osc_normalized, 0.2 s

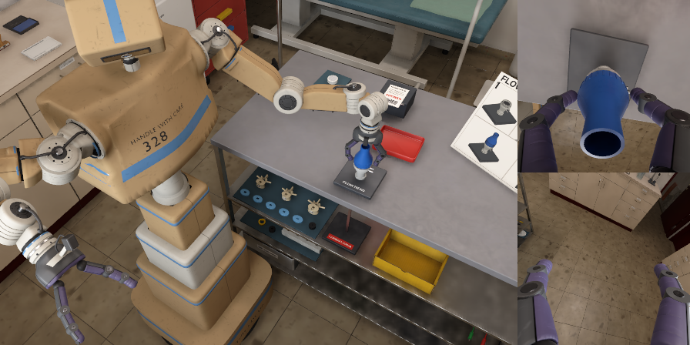R 356 -463 1251, 87 -2 -50, 17 -92 34, 126, tips 0 -74 146, 0 74 147. L 493 423 905, 0 0 -100, 97 26 0, 67, tips 0 42 146, 0 -42 147. Base. Camera 837 -569 2042, -41 51 -76, 82 57 -6

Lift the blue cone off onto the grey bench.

[0.000, 0.000, 0.000, 0.000, 0.000, 0.000, -1.00, 0.000, 0.000, 0.000, 0.000, 0.000, 0.000, -0.004, 0.002, 0.002, 0.000, 0.000, 0.000, -0.03, 0.000, -0.020, 0.000, 0.000, 0.020, 0.000, 0.000, 0.000, 0.000]
